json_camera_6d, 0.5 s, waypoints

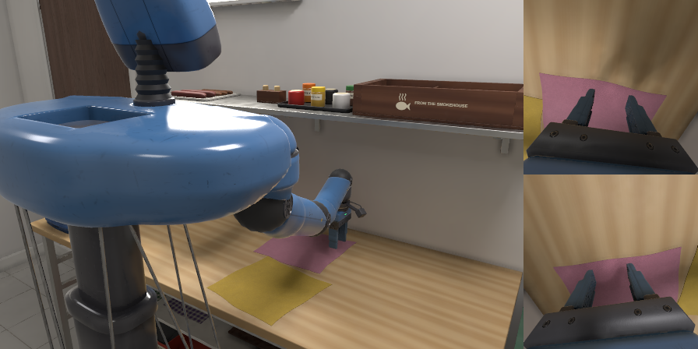R 264 231 1471, 2 95 30, -59 25 -77, 56. L 64 191 1613, 3 95 30, 60 -26 76, 56. Base. Camera 724, -2 -95 -30
{"right": {"position": [0.264, 0.231, 1.471], "rotation": [0.806, 0.168, -0.567, -0.591, 0.255, -0.765], "gripper": 0.056}, "left": {"position": [0.064, 0.191, 1.613], "rotation": [-0.801, -0.161, 0.577, 0.599, -0.260, 0.758], "gripper": 0.056}, "base": [0.000, 0.000, 0.000]}

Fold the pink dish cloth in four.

{"right": {"position": [0.256, 0.269, 1.483], "rotation": [0.782, 0.172, -0.599, -0.623, 0.246, -0.742], "gripper": 0.056}, "left": {"position": [0.066, 0.230, 1.622], "rotation": [-0.772, -0.188, 0.608, 0.636, -0.239, 0.734], "gripper": 0.056}, "base": [0.000, 0.000, 0.000]}
